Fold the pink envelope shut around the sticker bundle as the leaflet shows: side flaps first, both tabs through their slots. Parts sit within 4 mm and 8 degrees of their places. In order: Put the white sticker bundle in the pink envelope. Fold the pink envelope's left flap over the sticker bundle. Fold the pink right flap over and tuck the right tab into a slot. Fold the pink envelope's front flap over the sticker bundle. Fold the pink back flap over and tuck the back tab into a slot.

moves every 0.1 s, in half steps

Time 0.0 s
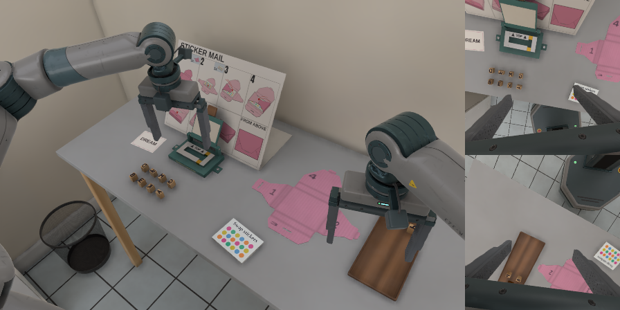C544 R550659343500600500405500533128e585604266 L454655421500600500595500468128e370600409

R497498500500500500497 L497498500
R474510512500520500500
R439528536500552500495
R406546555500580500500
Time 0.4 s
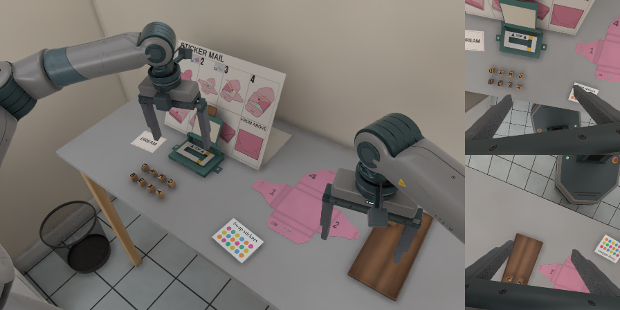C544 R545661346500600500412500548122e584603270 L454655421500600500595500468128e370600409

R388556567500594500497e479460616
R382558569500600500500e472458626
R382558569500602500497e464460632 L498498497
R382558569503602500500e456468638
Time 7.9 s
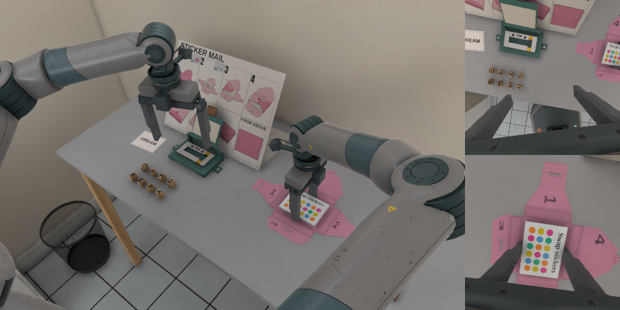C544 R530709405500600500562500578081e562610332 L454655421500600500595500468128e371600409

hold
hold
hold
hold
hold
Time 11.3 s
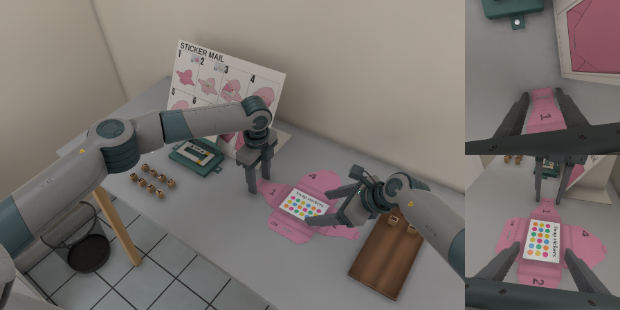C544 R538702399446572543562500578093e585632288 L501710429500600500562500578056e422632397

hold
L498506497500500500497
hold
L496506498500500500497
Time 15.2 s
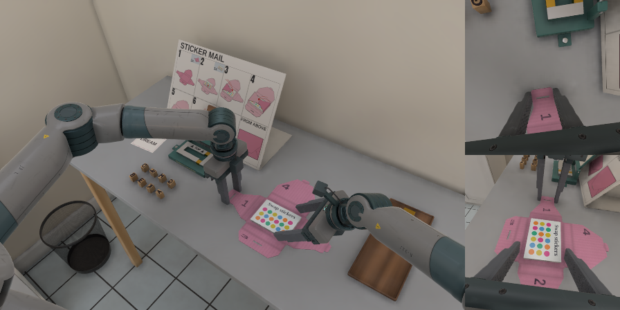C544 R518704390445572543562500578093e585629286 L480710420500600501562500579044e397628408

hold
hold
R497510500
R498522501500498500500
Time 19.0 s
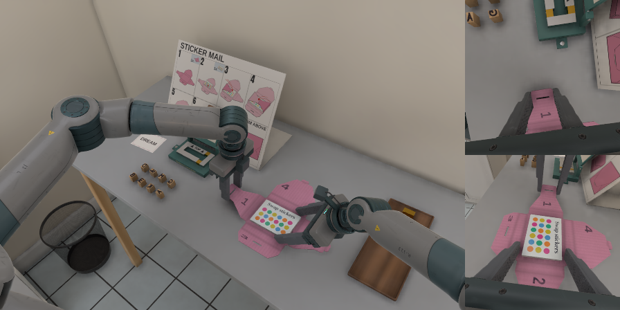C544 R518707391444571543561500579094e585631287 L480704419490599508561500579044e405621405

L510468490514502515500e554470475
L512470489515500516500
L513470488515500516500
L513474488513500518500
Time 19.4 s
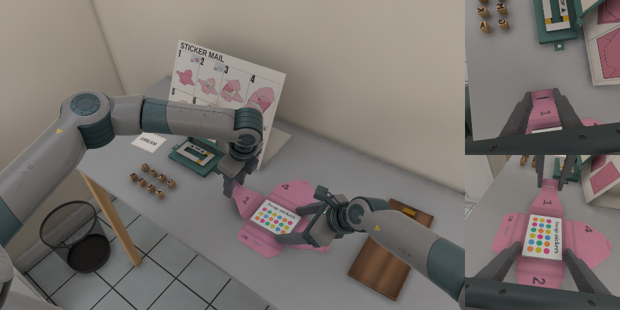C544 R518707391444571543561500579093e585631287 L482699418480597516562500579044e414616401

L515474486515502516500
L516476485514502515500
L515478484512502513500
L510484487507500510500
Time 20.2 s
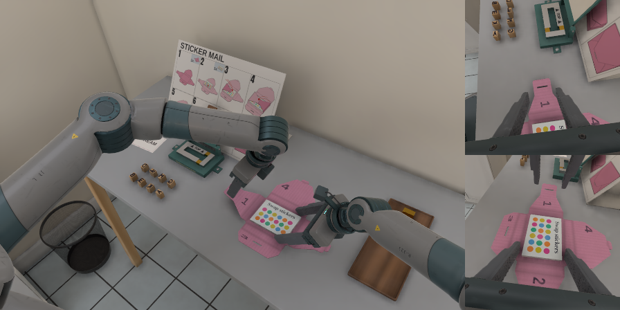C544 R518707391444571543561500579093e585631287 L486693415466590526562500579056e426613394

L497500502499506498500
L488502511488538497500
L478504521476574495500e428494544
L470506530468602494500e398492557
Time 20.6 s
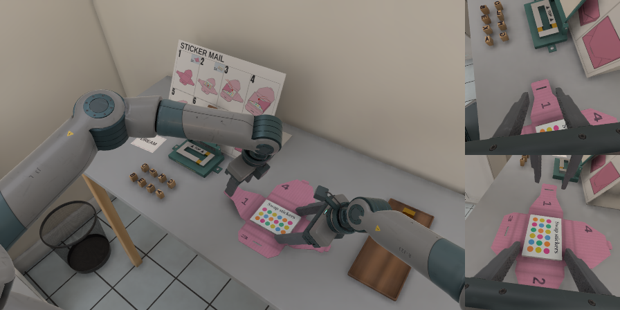C544 R518707391444571543561500579093e585631287 L485694416472592527575503567056e420613397

L467508530465612494500
L468508527465616494500
L466508525464616495460
L465508524464616492460
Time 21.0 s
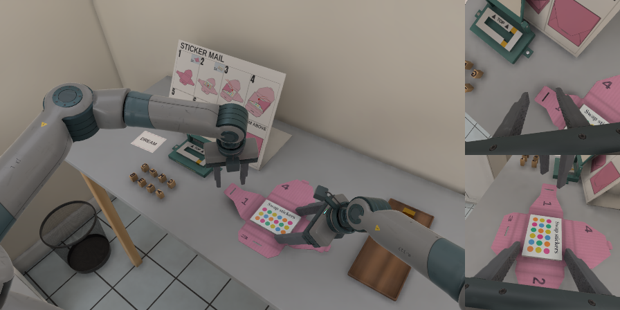C544 R518707391444571543561500579093e585631287 L480695420489597521599508515056e402614406

L464508522465614494460e417536530
L466514518468602494482e440536520
L472520516474584495500
L482536509482556496500
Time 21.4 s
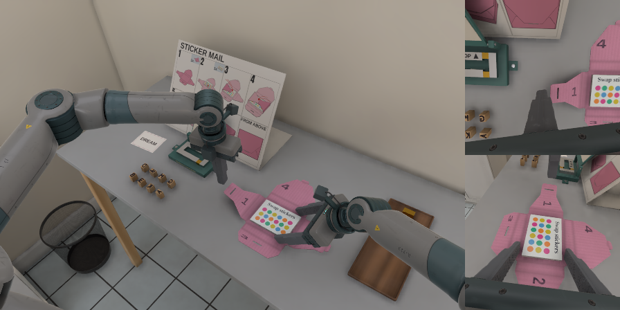C544 R518707391444571543561500579093e585631287 L474698424502600502586499449000e390620410

L489548506
L494542502
hold
L497508500
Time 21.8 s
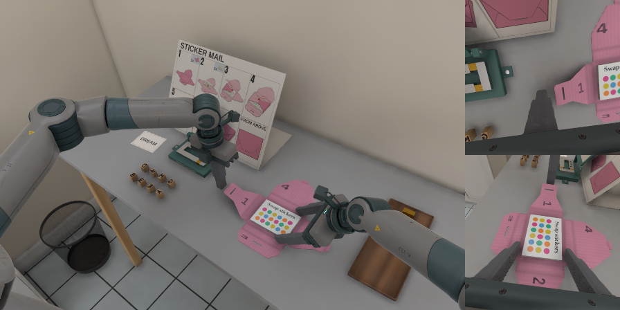C544 R518707391444571543561500579093e585631287 L473704425503600498579496438000e388625410

hold
hold
hold
L508514487489498486500
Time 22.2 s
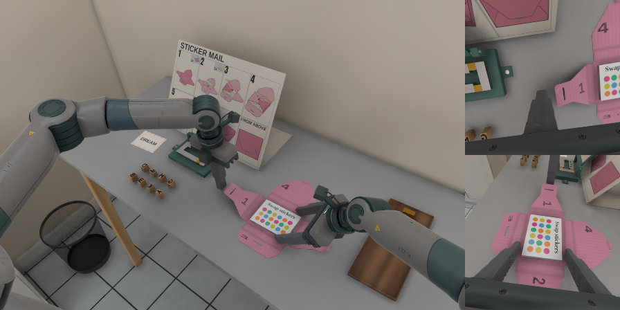C544 R518707391444571543561500579093e585631287 L473705425503600498579496438000e388625410

L518524477478496471500
L519524476480496473500
L514512482487498482500
L512496489
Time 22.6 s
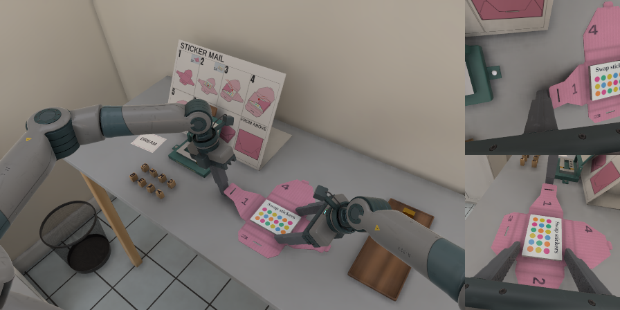C544 R518707391445571543561500579093e585631287 L476708422516598488578480441000e383632411

L510486490498500497500
L513472488498500497500
L518462484
L526458478e522476496
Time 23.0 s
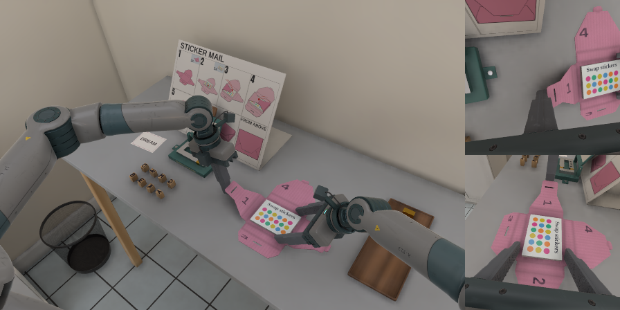C544 R518707391444571543561500579093e585631287 L478704420518598487578478441000e383631411

L530460473
L536468468
L536474468
L537482470506500508500
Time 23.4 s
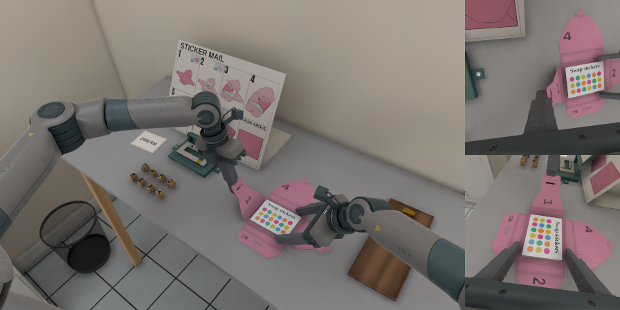C544 R518707391444571543561500579093e585631287 L485699415518598487578478441000e388627410

L534490472513500518500
L531496474522500529500
L526498478528500534500
L521502482533500540500
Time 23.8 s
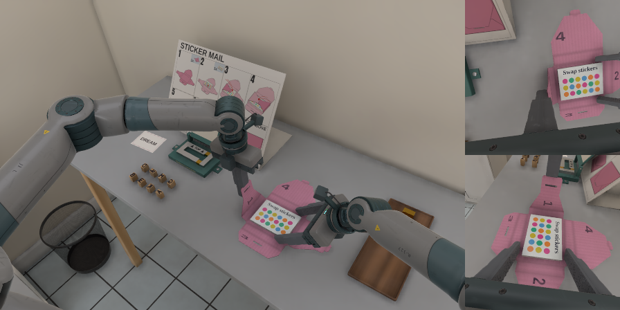C544 R518707391444571543561500579093e585631287 L489698412505600496580494440000e402622406

L516502485534500542500e629464438
L515504486535500544500
L513504488534500542500
L508502491526500531500
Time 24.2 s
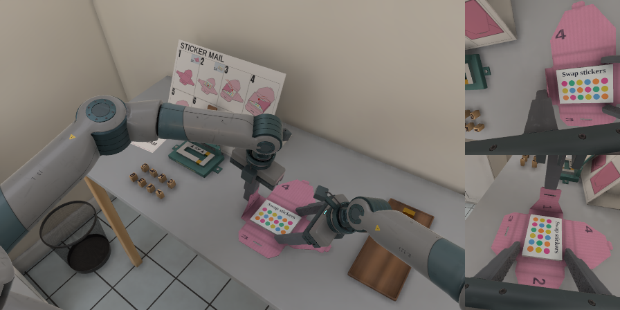C544 R518707391444571543561500579093e585631287 L493699409477596517577528442000e422617396

hold
hold
hold
hold
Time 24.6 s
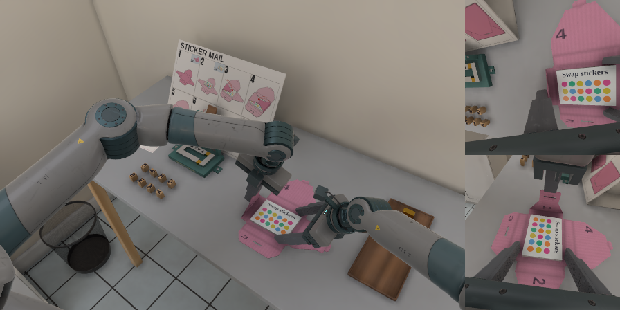C544 R518707391444571543561500579093e585631287 L493699409473594521575534443000e428617392

hold
L508502491488500484500
L516504485475500466518
L515508486462500453500
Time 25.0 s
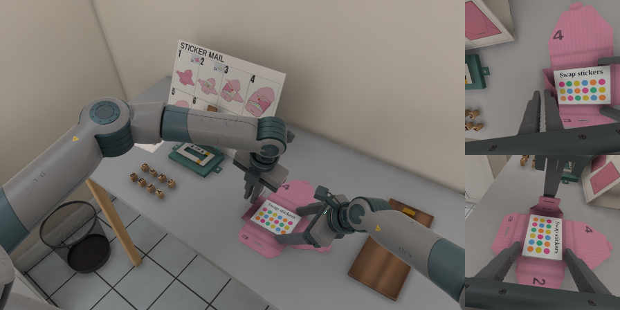C544 R518707391444571543561500579093e585631287 L495699408483598513578522441018e424617395

L514512485458500447531e394544565
L505518494458500447500e384556562
L500520497459500446500
L499526498459500448500
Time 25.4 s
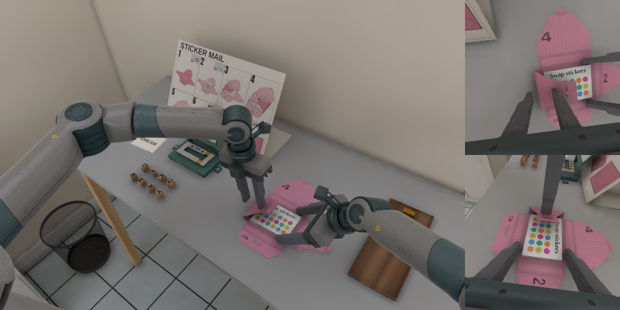C544 R518707391444571543561500579093e585631287 L496702406509599493579488440040e405625405

L499526498461500452500
L504518495472500463500
L507508492483498478500
L512500489489498486500
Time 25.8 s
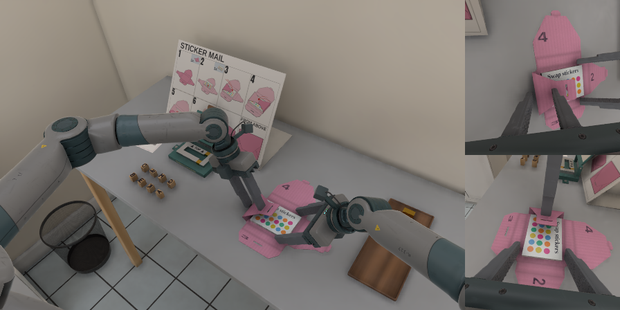C544 R518707391445571543561500579093e585631287 L497705406532591476573460445040e391638409

L512498489492500489500
L508498494494500492500
L503498498496500495478
hold
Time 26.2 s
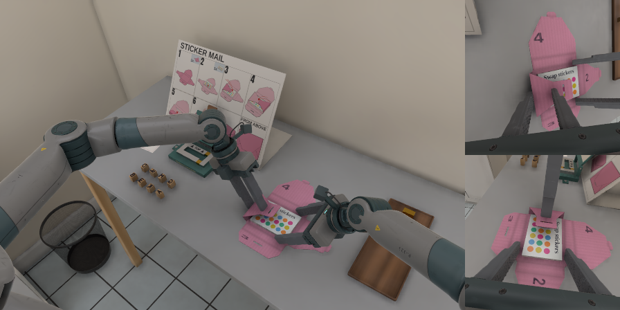C544 R518707391444571543561500579093e585631287 L498705405536589473571455446038e390640409

hold
hold
L499500498
L499502498
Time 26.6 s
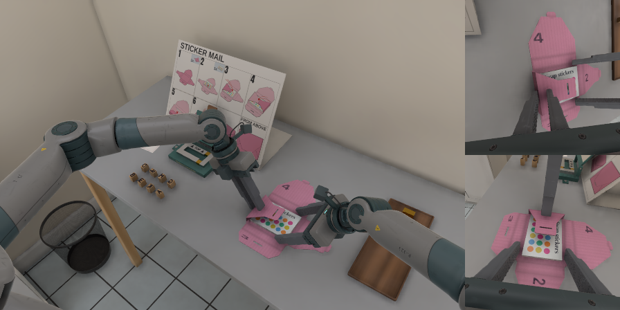C544 R518707391444571543561500579093e585631287 L499705405536589473571455447018e390641409

L499504498
L497506500
L496508501
L494508502
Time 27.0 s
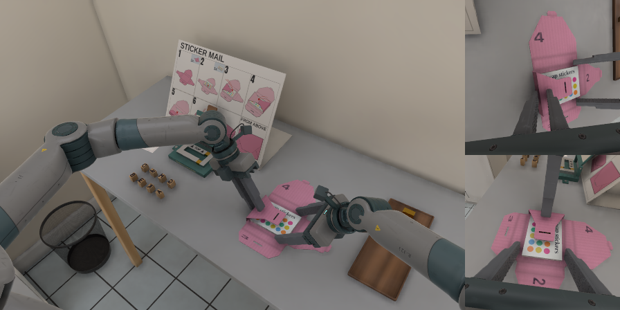C544 R518707391444571543561500579093e585631287 L498706405536589473571455447018e390641409

L494506502
L494504502
hold
hold
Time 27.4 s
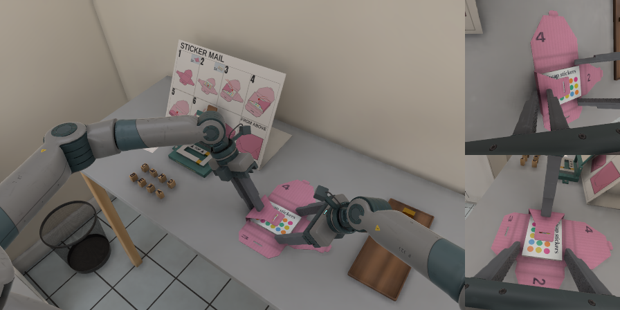C544 R518707391444571543561500579093e585631287 L498707405537589473571454447018e389642409

hold
hold
L500504497
hold
L502504496
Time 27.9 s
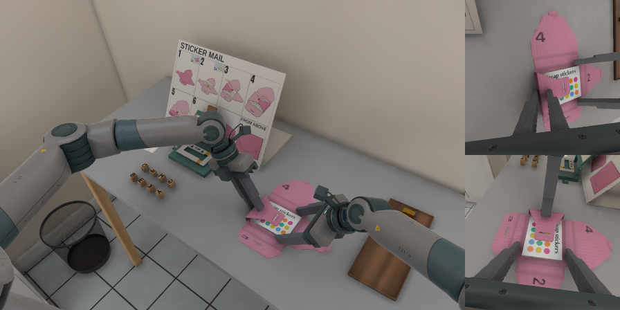C544 R518707391444571543561500579093e585631287 L498706405537589473571454447018e389642409

hold
hold
hold
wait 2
R499484496
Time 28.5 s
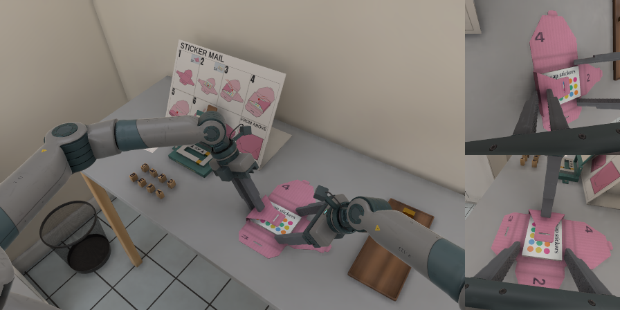C544 R518707391444571543561500579093e585631287 L498706405537589473571454447018e390642409

R506466491496500495500
R530460473482498476500
R557466450462498453500
R584480432449500436500
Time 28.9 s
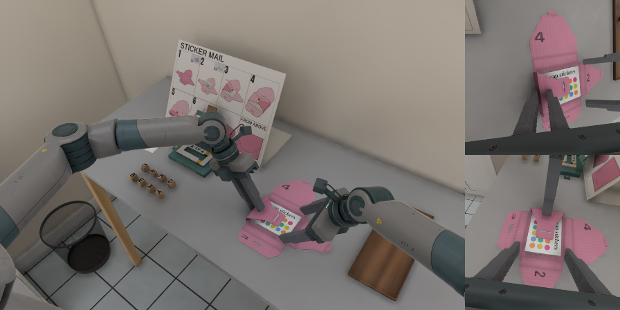C544 R521703388449577539560500580093e585625287 L498707405537589472571454447018e390642409

R600488423443500428480e480412560
R601496424443500428500e474418572
R591502432450500433460
R566516451464502452463
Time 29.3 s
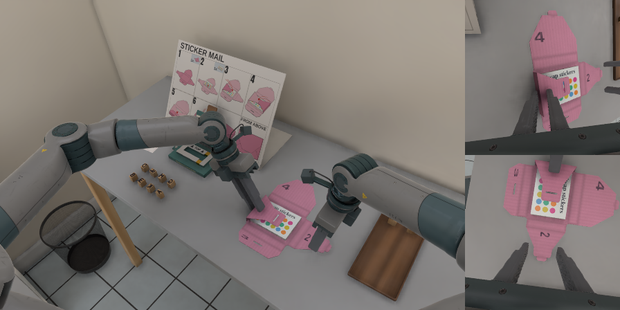C544 R538702375488599509560500580044e582612296 L498707405537589473571454447018e390642409

R537528470
R518526484
R507516492496500495500
hold
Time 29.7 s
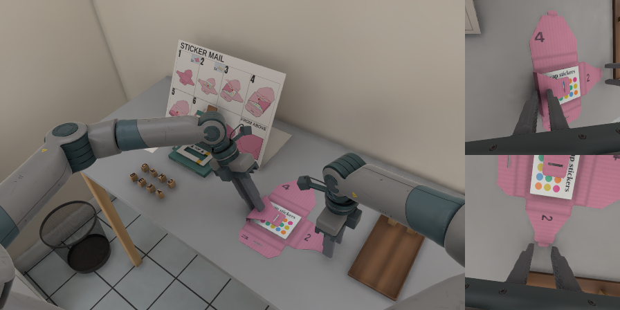C544 R543706372499600500561500579036e580611300 L499707405537589472571454447018e390642409

hold
hold
R497508500500498500500
R497518500
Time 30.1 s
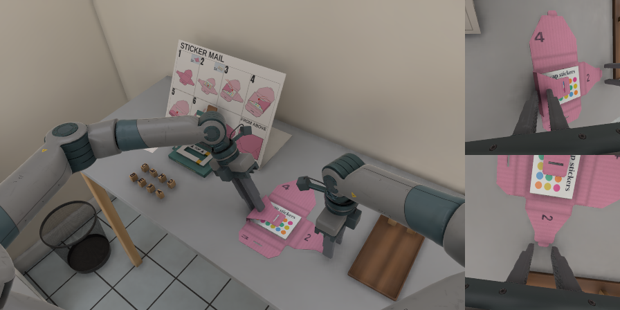C544 R543707372500600500561500579036e580611300 L499707405537589472571454447018e390642409

R497522500
R500518500
R500510500
hold
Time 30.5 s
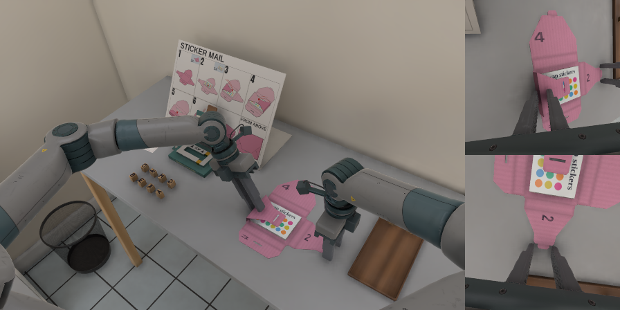C544 R543710372500600500560500580036e580613301 L499707405537589472571454447018e390642409

hold
R499502498500500500482
hold
hold
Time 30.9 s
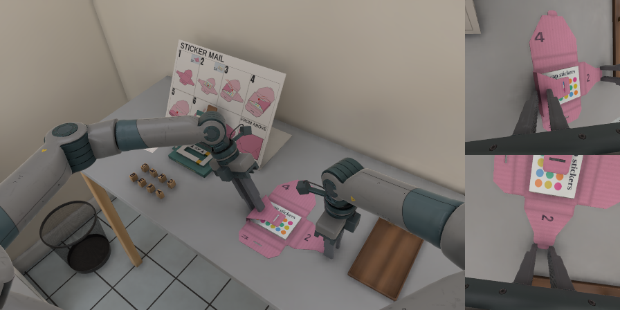C544 R543710372500600500560500580023e580613301 L499707405537589473571454447018e390642409

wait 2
R499500498500500500494
R497498500499500498500
R497496500490500487500
R497494500481500474500
R497492500474500465500e451468604
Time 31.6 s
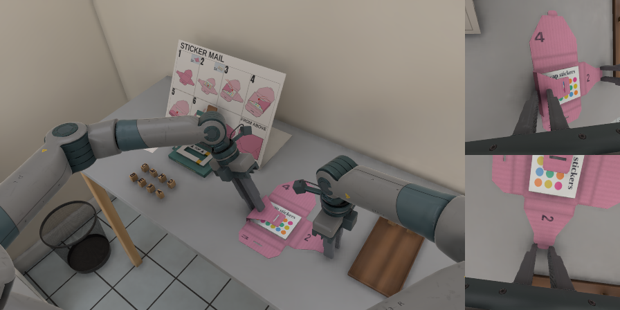C544 R543710372503600497560500580023e578611306 L499707405537589473571454447018e390642409

R496492501470500460500e441470614
R496492501470500460500e440496613
R496492501468500461500e437512610
R496490501468498461500
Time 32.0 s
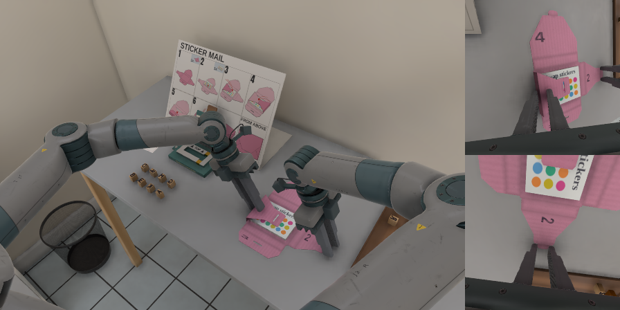C544 R543709372528593478561500579023e568609324 L498707405537589473571454447018e390642409

R494490502468498461500
R494492502470498460500
R492492503471500462500
R494492502480500473500
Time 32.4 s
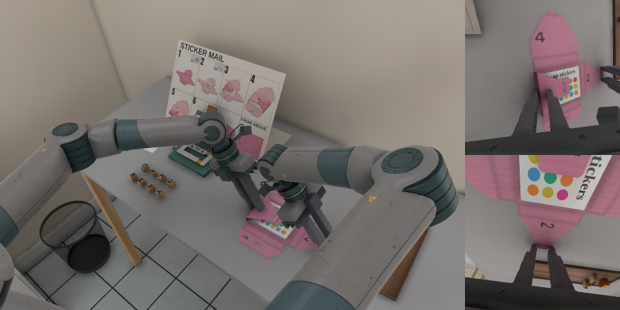C544 R543708372549579463560500580023e556610340 L499707405537589473571454447018e390642409

R494494502489500486511
hold
hold
hold
